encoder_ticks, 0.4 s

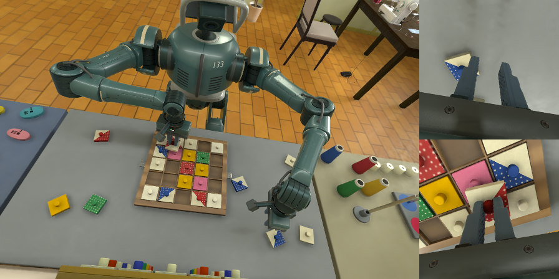R joints 100 28 -92 119 -81 89 98, 347 -62 64, 0 -2 -100, -14 -99 2, 13. L joints 106 34 -111 64 -79 87 -70, 589 291 71, 1 11 -99, -99 12 0, 28. Torso joints 256. Base. Camera 766 7 704, -58 9 -81, -7 98 16
3188,2370,997,3403,1125,3059,3165,13,3250,2433,787,2774,1148,3043,1256,28,256,0,0,2048

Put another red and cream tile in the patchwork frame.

3177,2153,1007,3215,1120,3057,3150,0,3235,2475,783,2665,1118,3042,1090,28,256,0,0,2048
